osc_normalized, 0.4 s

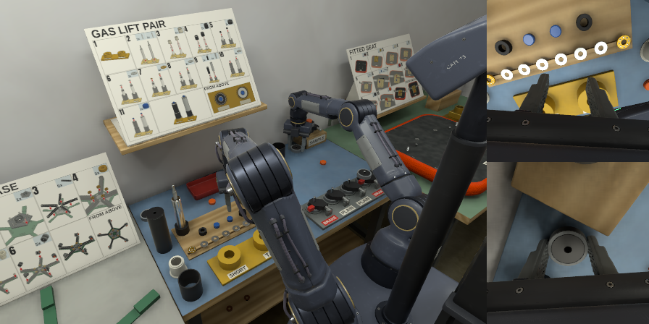R 635 -358 779, 0 0 -100, -90 -44 0, 49. L 430 127 873, 0 0 -100, -47 -88 0, 48. Base. Camera -136 539 1507, 65 -51 -56, -63 -77 -4

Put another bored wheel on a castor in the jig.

[-0.307, 0.146, 0.192, -0.012, 0.004, -0.014, 0.28, 0.000, 0.002, 0.000, 0.000, 0.000, 0.000, 0.13, 0.000, 0.000, 0.000]
